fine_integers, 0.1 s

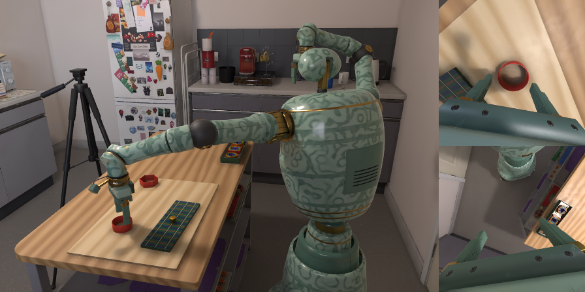R 387 -140 394, 0 0 -100, 0 100 0, 110. L 174 792 59, 1 0 -100, 100 8 1, 79. Base. Camera -877 953 695, 83 -42 -36, -46 -89 -2
38716,-13983,39410,0,-31375,-40,11000,17372,79241,5937,21279,23092,124,7912,0,0,0

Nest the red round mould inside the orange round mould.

38734,-13992,39400,2,-31373,-39,11000,17479,79379,5489,21286,23099,130,7912,1,-6,-1
